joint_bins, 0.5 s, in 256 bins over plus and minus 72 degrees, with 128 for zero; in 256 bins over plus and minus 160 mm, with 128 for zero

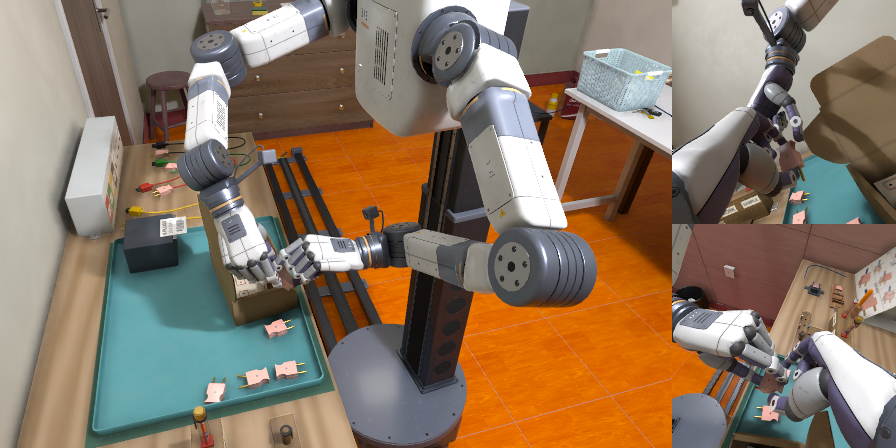R joints 74 -1 -99 74 106 -50 -9, 398 198 193, -42 -4 -90, 13 99 -11, 22, tips 15 21 124, 15 73 125, 6 43 74, -10 40 66, -21 39 60. L joints 24 63 -98 127 -73 -78 123, 379 200 178, 74 -15 -65, -66 -1 -75, 21, tips 14 -22 124, 15 -71 125, 6 -45 63, -10 -42 56, -22 -42 51. Torso joints 842. Base. Camera 540 865 792, -29 -75 -59, -94 35 1

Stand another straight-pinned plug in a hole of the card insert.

128 128 127 129 126 130 130 32 128 131 128 128 124 128 128 128 128 128 128 128 128 128 128 128 128 128 128 128 128 128 15 128 128 128 128 128 128 128 128 128 128 128 128 128 128 128 128 128 128 128
